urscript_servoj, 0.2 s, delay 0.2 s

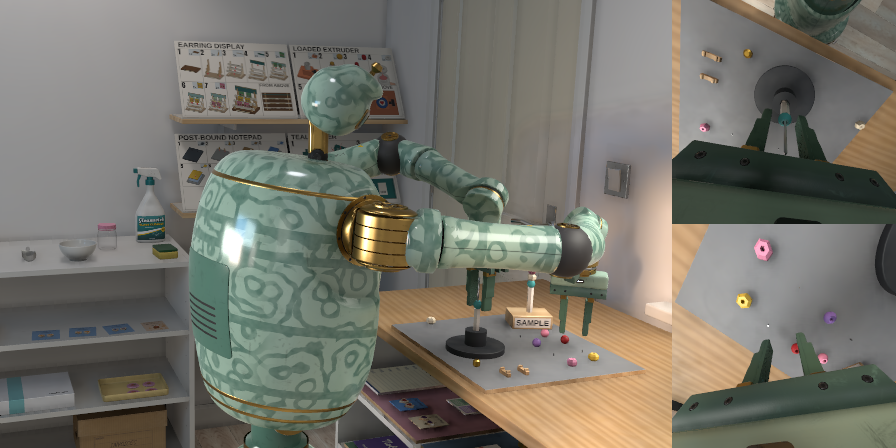R joints 93 27 -88 70 120 -105 31, 592 -180 53, 0 2 -100, -71 71 2, 34. L joints 115 -5 -104 87 -99 90 -119, 406 -96 109, 0 0 -100, 0 100 0, 34. Torso joints 311. Base. Camera -724 -1394 590, 51 84 -19, 86 -51 3
servoj([1.6254, 0.4716, -1.5445, 1.2145, 2.1000, -1.8383, 0.5355]) # right
rq_move(176) # right
servoj([2.0016, -0.0945, -1.8226, 1.5167, -1.7231, 1.5735, -2.0705]) # left
rq_move(176) # left
set_torso([0.311])
set_base([0.000, 0.000, 0.0000])

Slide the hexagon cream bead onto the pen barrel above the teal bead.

servoj([1.6279, 0.4656, -1.5472, 1.2149, 2.1019, -1.8380, 0.5507]) # right
servoj([1.9983, -0.0571, -1.8485, 1.4430, -1.7083, 1.5862, -2.1516]) # left
